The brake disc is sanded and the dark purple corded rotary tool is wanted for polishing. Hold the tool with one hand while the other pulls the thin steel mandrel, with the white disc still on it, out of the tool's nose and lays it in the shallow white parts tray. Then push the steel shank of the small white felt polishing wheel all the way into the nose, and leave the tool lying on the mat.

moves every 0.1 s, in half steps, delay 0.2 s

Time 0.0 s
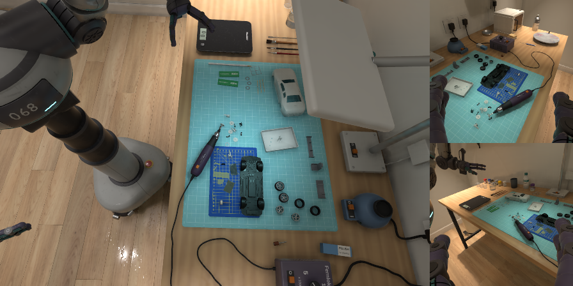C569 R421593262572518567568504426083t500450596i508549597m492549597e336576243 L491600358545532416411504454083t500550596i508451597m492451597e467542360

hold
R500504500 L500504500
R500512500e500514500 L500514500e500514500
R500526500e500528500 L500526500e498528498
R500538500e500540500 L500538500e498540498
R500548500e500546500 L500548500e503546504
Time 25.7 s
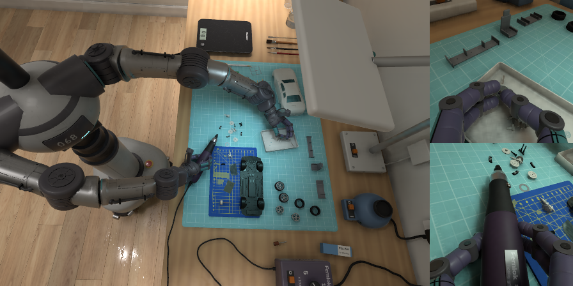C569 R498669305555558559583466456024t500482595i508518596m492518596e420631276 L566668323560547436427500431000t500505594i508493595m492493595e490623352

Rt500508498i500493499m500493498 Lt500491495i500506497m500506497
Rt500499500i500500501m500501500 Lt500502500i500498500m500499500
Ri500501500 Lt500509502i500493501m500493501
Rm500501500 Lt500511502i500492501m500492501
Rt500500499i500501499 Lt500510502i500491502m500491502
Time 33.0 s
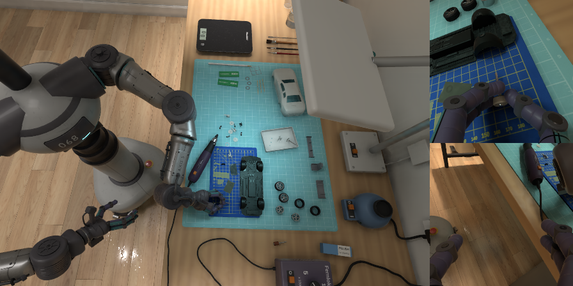C569 R446654265555558559583466456065t500462596i508538597m492538597e369614237 L511670271580560496471533410003t500508595i508498594m492490597e482632326

hold
Li500501500m500513495
hold
hold
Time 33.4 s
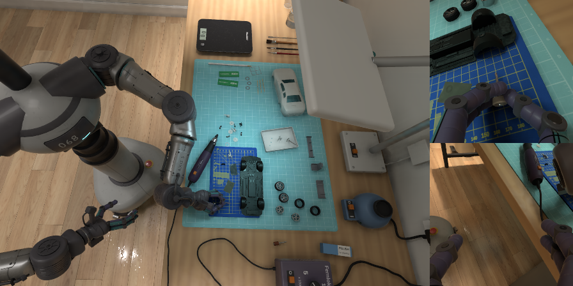C569 R446654265555558559583466456065t500462596i508538597m492538597e369614237 L511670270580560496471533410001t500507595i508499593m492490597e482632326

R509498507500498500500 L500476502500506500500
R518496514 L501454506500514500500
R525496519502498500500 L503452520498524500500
R529496522504500499500 L505462538500532500500
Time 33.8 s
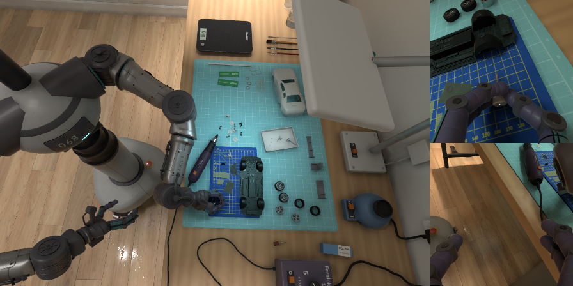C569 R448654266555558560584466457065t500462596i508538597m492538597e371614237 L511666271580560493468533411001t500507595i508500593m492490597e483629329

R536496526504498497500 L507478552500536500500
R540496529504498497500 L508492558500538500500
R542496531504498497500 L508498561500538500500
R545494532504498497500 L506500562500538500500
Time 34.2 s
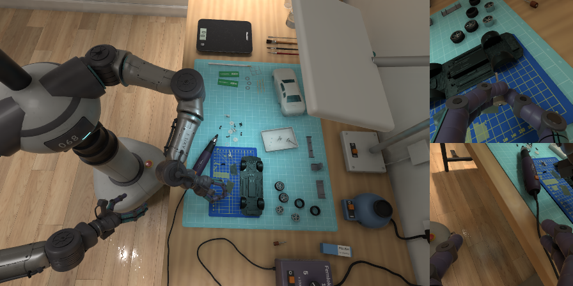C569 R454653271555557562584466457065t500462596i508538597m492538597e379614238 L512660279576560475448532421001t500507595i508500593m492490597e490625346

R545494534504498497500 L506500562500538500500
R545496534506498497500 L508500561500538500500
R545496534 L508500561500538502500
R545496532504498497500 L508500561500538502500
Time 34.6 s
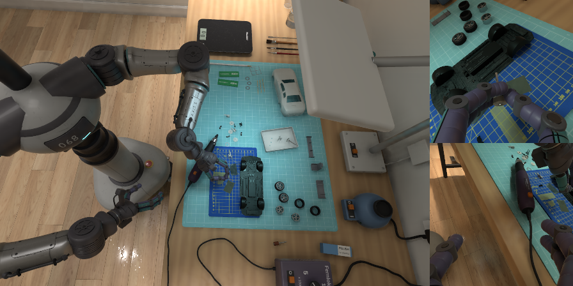C569 R464652278554554564584466457065t500462596i508538597m492538597e389615242 L513660292566560454428533438001t500507595i508500593m492490597e490626368

R545494532504498497500 L508500561500538500500
R545494534504498497500 L508500561500538500500e462500578
R545496534504498497500 L506502562500538500500
R545496532506498497500 L508502561500538500500
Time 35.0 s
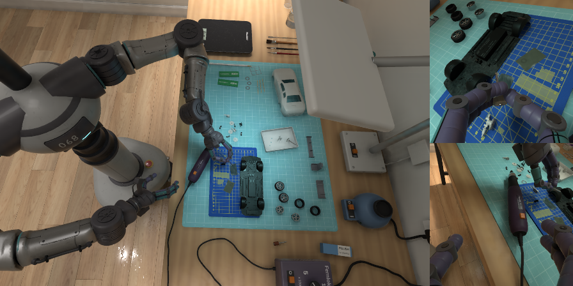C569 R473651284554551566584466458065t500462596i508538597m492538597e396617246 L515660303553560440415532458001t500507595i508500593m492490597e485627383

R545496532506498499500 L508502561500538500500
R545494532504498497500 L510498561500538500500
R542496531504498497500 L508498559500540500500t500494497m500513494
R538496527504498497500 L506500558500540498500
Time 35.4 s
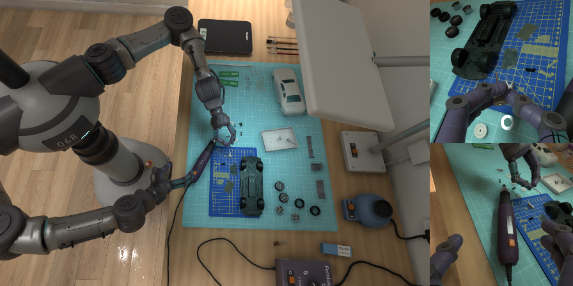C569 R484650292554548569584466458065t500462596i508538597m492538597e408620255 L517661318532560427406532485001t500507595i508500593m492490597e475628398

R533496524 L503504554498538498500
R527496521502498500500 L498510547498536500500
R522498517502498500500 L492518531500530500500t500492497i500501500m500513494
R518498514502500498500 L486526518500520500500
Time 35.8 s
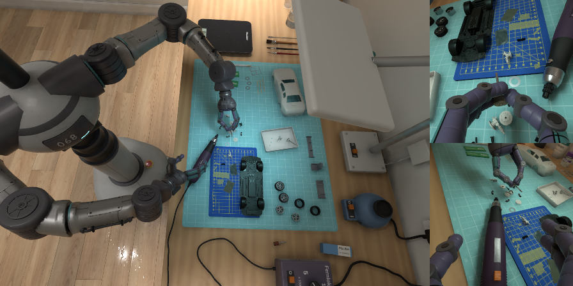C569 R492649297553546571584466459065t500462596i508538597m492538597e414623263 L518661330511559420406532511001t500508595i508500593m492491597e472630401

R511498507 L489518508500510500500
L496506503500504500500
hold
Lt500493497i500499500m500511495
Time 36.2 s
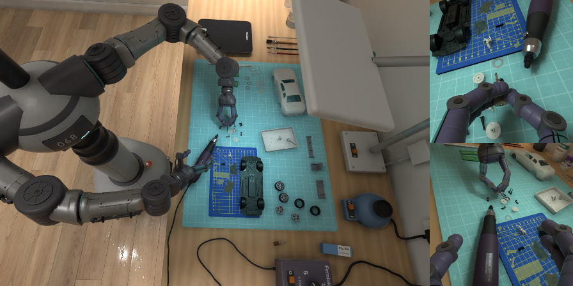C569 R495649300553545572584466459065t500462596i508538597m492538597e417624267 L516665333501559420408532522001t500508595i508500594m492491597e472630401

Lt500494498m500511496
Lt500495498i500498501
R498504500498500502500t500506500i500496500m500497500
R498514500494502503500t500508500i500495500m500495500
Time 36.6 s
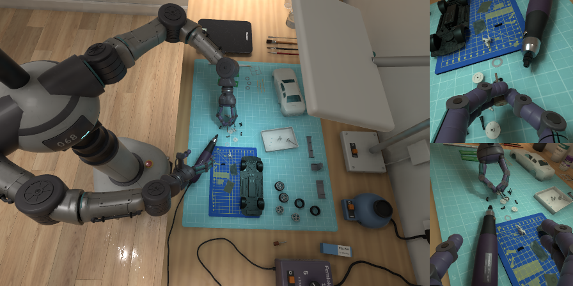C569 R495649300553545572584466458065t500462596i508538597m492538597e417624267 L516665333501559420408532523002t500508596i508500594m492491597e472630401

R500522500489506506500i500495500 Lt500495498m500509496
R500528498485508508500t500502500i500495500m500495500 Lt500496498i500499500
R498536498483508508500i500494500m500495500 Lt500496499i500498501
R498542498481510509500m500495500 Lm500508497
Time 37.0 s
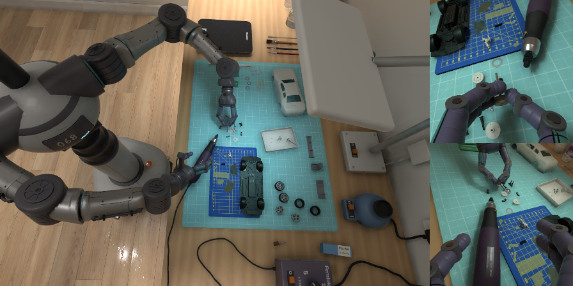C569 R495653299554550568584466458053t500469596i508533597m492534597e417624267 L516665333501559420408532523002t500508596i508498594m492491597e472630401

R500542498479510509500t500501500i500495500m500495500 Lt500494498i500499500m500509496
R500542500481508509500t500503500i500495500m500495500
R500540502487506508500t500504500i500495500m500495500 Lm500509497
R502536502t500504500i500495500m500495500 Lt500495498m500508497
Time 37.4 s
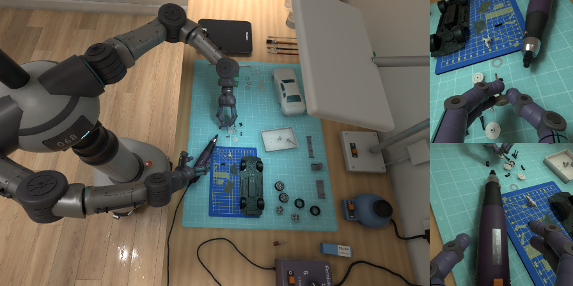C569 R495663299554564555584466457047t500469596i508527597m492528597e418622270 L516665333501559420408532523004t500509596i508497595m492491597e472630401

R502524502498502500500t500504500i500495500m500495500
R500510502t500505500i500495500m500495500
Rt500505500i500495500m500495500
Rt500505500i500495500m500495500 Li500500501
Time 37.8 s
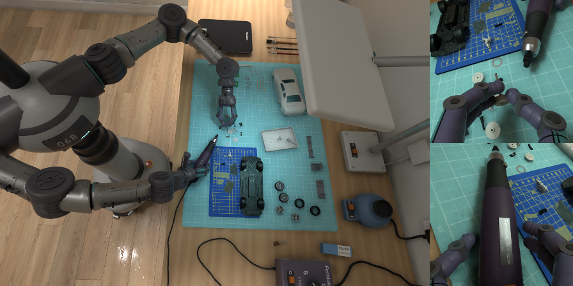C569 R495668299554566552583466457038t500473596i508522597m492523597e419625271 L516665333501559420408532523004t500509596i508497595m492491597e472630401

R500500500t500505500i500495500m500495500
R500502500t500505500i500495500m500495500
Rt500501500i500499500m500499500
R500504500t500513497i500490497m500490497 Lt500496499i500499500m500507498
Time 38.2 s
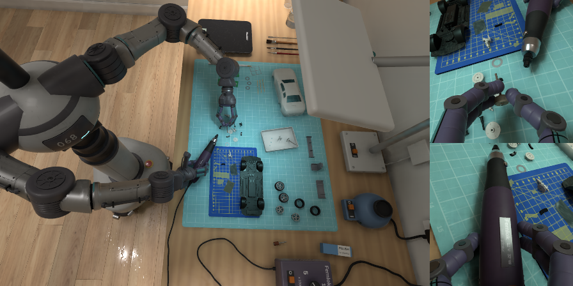C569 R495668299554566552583466457029t500478596i508518597m492518597e419625271 L516665333501559420408532523004t500509596i508497595m492491597e472630401

Rt500524490i500480492m500480492 Lt500497499m500506498
Rt500531483i500474488m500475488 Li500498500
Lt500498499m500505498
Ri500473488m500475488 Li500498501
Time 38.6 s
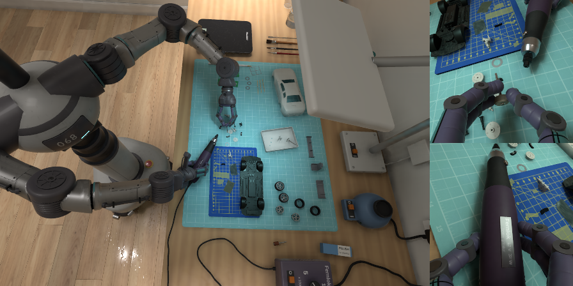C569 R495669299554566552583466457026t500480595i508518596m492517597e419625271 L516665333501559420408532523005t500509596i508496596m492491597e472630401

Lt500497499
L496500501500502498500t500493497i500502499m500508497
L492502501500504498500t500492497i500503499
L488504502498506500500
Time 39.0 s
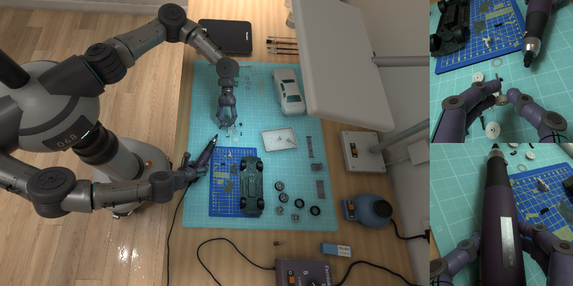C569 R495669299554566552583466457025t500480595i508518596m492517597e419625271 L516665333501559420408533523005t500510596i508494596m492491597e472630401

L486506502498506500500i500502499m500509497
L484504500498506500500
L484504500498508500500
L486504500498508500500
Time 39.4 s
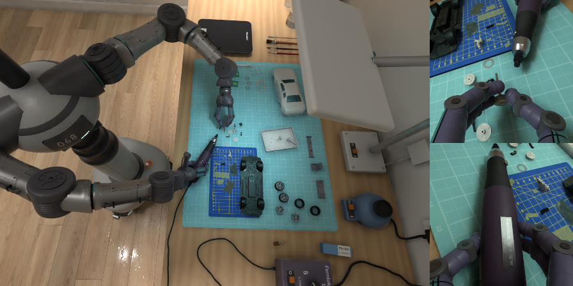C569 R495669299554566552583466457025t500480595i508518596m492517597e419625271 L513666333498558419409533526003t500508596i508497595m492491598e471630402

L488504500
L490504499500502500500
L490502497500502500500
hold
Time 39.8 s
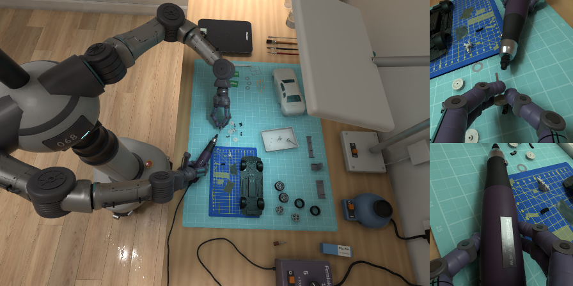C569 R495669299554566552583466457025t500480595i508518596m492517597e419625271 L510667333494558418410533530003t500508596i508498595m492491598e471631403

hold
hold
L498500498500494500500
L496502497502490500500
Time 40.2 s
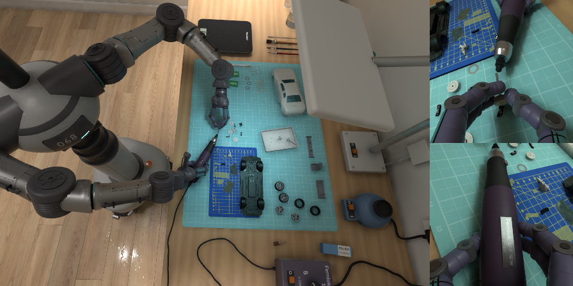C569 R495669299554566552583466457025t500480595i508518596m492517597e419625271 L509667333494558418411533530003t500508596i508498595m492491598e470631403

L496500497502492500500
L497500496
L498500498
hold
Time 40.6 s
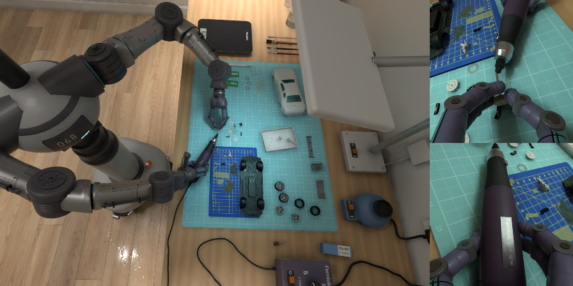C569 R495669299554566552583466457025t500480595i508518596m492517597e419625271 L509667333498558419409533526003t500508596i508498595m492491598e469631404

hold
L500500498
L500502498
hold
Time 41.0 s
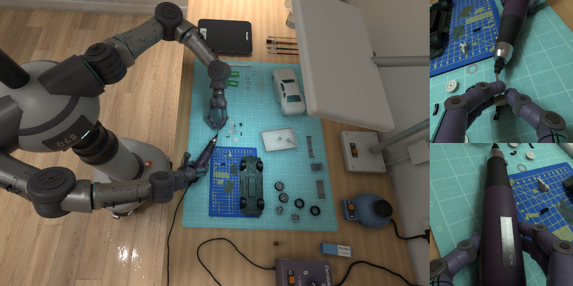C569 R495669299554566552583466457025t500480595i508518596m492517597e419625271 L508668332498558419409533526003t500508596i508498595m492491598e469631404

L498500500
hold
hold
L498498498
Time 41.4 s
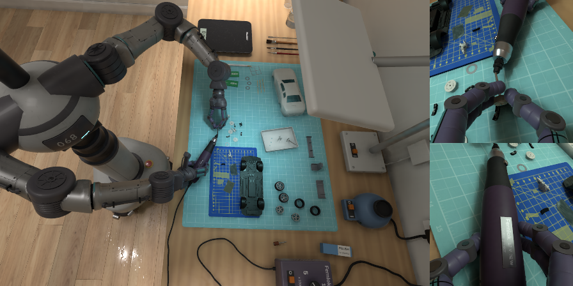C569 R495669299554566552583466457025t500480595i508518596m492517597e419625271 L508668332498558419409533526003t500508596i508498595m492491598e469631404

hold
L496500501
hold
Lt500495498m500510496
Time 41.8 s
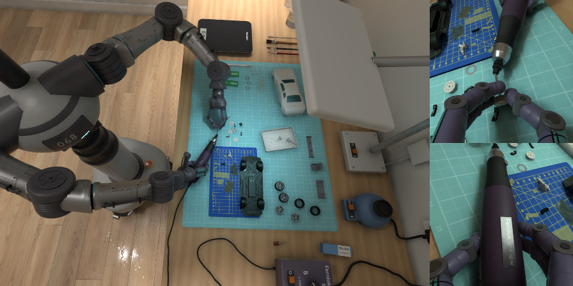C569 R495669299554566552583466457025t500480595i508518596m492517597e419625271 L508668332498558419409533526003t500508596i508498595m492491598e469631404

hold
hold
L502500500500508500500
L504500497500514500500
L506500497500522500500
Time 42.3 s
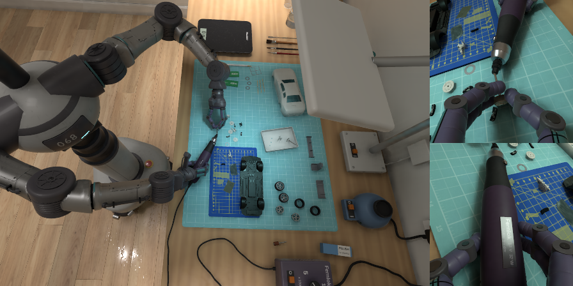C569 R495669299554566552583466457025t500481595i508518596m492517597e419625271 L508668332497558419409533527003t500508596i508498595m492491598e469631404

L508498497500526500500
L510498497500530500500
L509500495500534500500
L509500495500534500500
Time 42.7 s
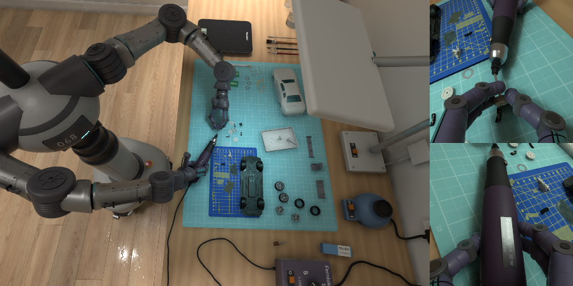C569 R495669299554566552583466457025t500481595i508518596m492517597e419625271 L509668332484558420415533541003t500508596i508498595m492491598e474630399

L507500493500532500500
L505500493500524500500
L503500496500514500500
hold
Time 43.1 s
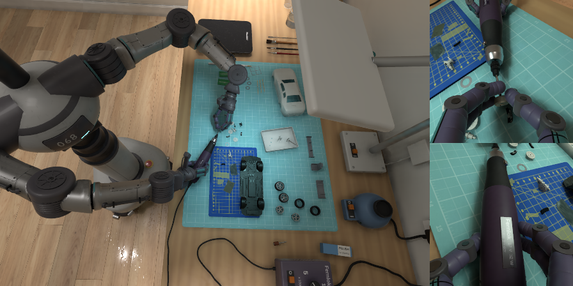C569 R495669299554566552583466457025t500480595i508518596m492517597e419625271 L511668331466558426427533560003t500508596i508498595m492491597e481627391

hold
L498498498
hold
Lt500496498m500507497
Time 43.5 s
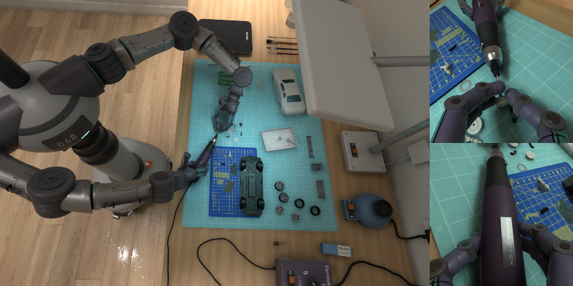C569 R495669299554566552583466457025t500480595i508518596m492517597e419625271 L511668331463558428430533563003t500508596i508498595m492491597e482627390

L500500498t500498499m500502499
Lt500501500m500499500
Li500499500
Lt500501500i500498500m500499500
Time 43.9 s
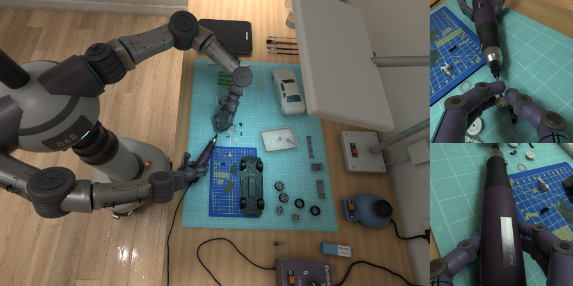C569 R495669299554566552583466457025t500480595i508518596m492517597e419625271 L511668331463558428429533563003t500509596i508498595m492491597e482627390

Lt500501500m500499500
Lt500503500i500496500m500497500
Lt500506500i500492501m500495500
Lt500505500i500491502
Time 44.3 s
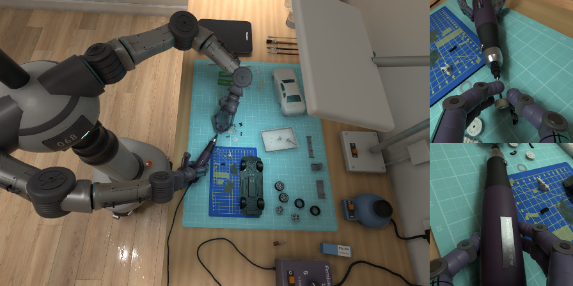C569 R495669299554566552583466457025t500481595i508518596m492517597e419625271 L511668331463558428429533563006t500510596i508496594m492489597e482627390

Li500492502
Lm500499499
hold
hold
